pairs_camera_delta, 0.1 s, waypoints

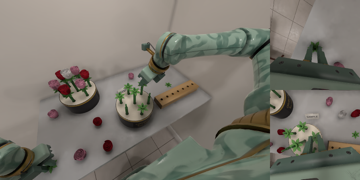R 39 -37 466, -31 39 87, 67 -55 49, 17. L -339 299 394, 1 66 75, 71 -54 46, 16. Base. Camera 507, 0 -65 -76

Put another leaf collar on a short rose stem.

R: position x=+0 y=+4 z=+5 grip=-4 | L: position x=+1 y=-7 z=-8 rotation rx=+0.1 ry=+0.4 rz=+0.6 grip=-4 | base forward=+0 left=+0 turn_left=+0.0
